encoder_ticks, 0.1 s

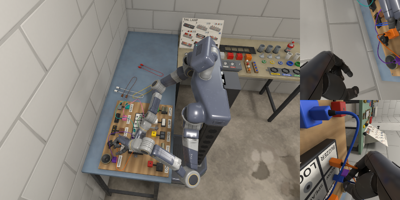R joints -9 47 -77 81 12 -43 -22, 439 244 78, 73 15 -67, -21 98 0, 0, tips 16 38 123, 17 54 125, 6 44 71, -10 40 63, -21 39 56. L joints 88 56 -65 116 66 -66 -63, 488 363 255, 63 39 -67, -52 86 1, 13, tips 15 -27 124, 15 -66 125, 6 -44 74, -10 -40 66, -21 -39 59. Torso joints 649. Base. Camera 244 777 1289, 7 -61 -79, -99 -12 0
1949,2577,1175,2964,2189,1562,1794,0,16,38,123,17,54,125,6,44,71,-10,40,63,-21,39,56,3049,2683,1304,3369,2800,1292,1328,13,15,-27,124,15,-66,125,6,-44,74,-10,-40,66,-21,-39,59,649,0,0,2048

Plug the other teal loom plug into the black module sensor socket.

1950,2577,1174,2965,2189,1563,1794,0,17,52,118,19,40,119,6,44,68,-10,40,60,-21,39,54,3049,2683,1304,3369,2800,1292,1328,13,15,-27,124,15,-67,125,6,-44,74,-10,-40,66,-21,-39,60,649,0,0,2048
